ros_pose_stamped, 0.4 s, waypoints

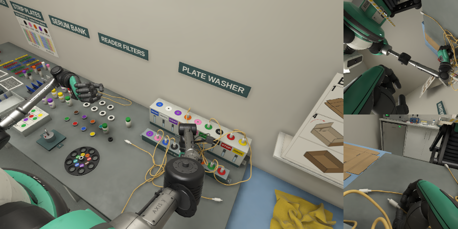R 457 -242 7, -1 -49 -87, -100 2 1, 6, tips 18 32 106, 18 62 107, 6 43 74, -10 40 66, -21 39 59. L 463 189 277, 54 -84 10, 84 54 0, 6, tips 17 -32 106, 18 -62 108, 6 -44 74, -10 -40 66, -21 -39 59. Base. Camera 77 -306 754, 63 32 -70, 51 -86 7
right_pose: {position: {x: 0.4567, y: -0.2424, z: 0.0075}, orientation: {x: 0.678, y: -0.691, z: 0.175, w: 0.182}}
right_gripper: {position: 0.0064}
right_thumb: {thumb_x: 0.0178, thumb_y: 0.0315, thumb_z: 0.1062}
right_index: {index_x: 0.0180, index_y: 0.0623, index_z: 0.1073}
right_middle: {middle_x: 0.0062, middle_y: 0.0435, middle_z: 0.0741}
right_ring: {ring_x: -0.0098, ring_y: 0.0400, ring_z: 0.0656}
right_little: {little_x: -0.0209, little_y: 0.0389, little_z: 0.0593}
left_pose: {position: {x: 0.4633, y: 0.1888, z: 0.2772}, orientation: {x: 0.320, y: 0.590, z: -0.355, w: 0.650}}
left_gripper: {position: 0.0059}
left_thumb: {thumb_x: 0.0175, thumb_y: -0.0318, thumb_z: 0.1061}
left_index: {index_x: 0.0179, index_y: -0.0619, index_z: 0.1076}
left_middle: {middle_x: 0.0063, middle_y: -0.0436, middle_z: 0.0741}
left_ring: {ring_x: -0.0098, ring_y: -0.0399, ring_z: 0.0663}
left_little: {little_x: -0.0215, little_y: -0.0387, little_z: 0.0594}
base: {forward: 0.0000, left: 0.0000, turn_left: 0.000}

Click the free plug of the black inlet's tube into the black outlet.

right_pose: {position: {x: 0.4530, y: -0.2456, z: -0.0060}, orientation: {x: 0.671, y: -0.698, z: 0.171, w: 0.182}}
right_gripper: {position: 0.0063}
right_thumb: {thumb_x: 0.0180, thumb_y: 0.0308, thumb_z: 0.1060}
right_index: {index_x: 0.0178, index_y: 0.0622, index_z: 0.1069}
right_middle: {middle_x: 0.0062, middle_y: 0.0436, middle_z: 0.0741}
right_ring: {ring_x: -0.0098, ring_y: 0.0400, ring_z: 0.0652}
right_little: {little_x: -0.0214, little_y: 0.0394, little_z: 0.0601}
left_pose: {position: {x: 0.4632, y: 0.1886, z: 0.2773}, orientation: {x: 0.321, y: 0.590, z: -0.355, w: 0.650}}
left_thumb: {thumb_x: 0.0175, thumb_y: -0.0317, thumb_z: 0.1062}
left_index: {index_x: 0.0182, index_y: -0.0620, index_z: 0.1075}
left_middle: {middle_x: 0.0057, middle_y: -0.0436, middle_z: 0.0739}
left_ring: {ring_x: -0.0099, ring_y: -0.0395, ring_z: 0.0661}
left_little: {little_x: -0.0213, little_y: -0.0386, little_z: 0.0594}
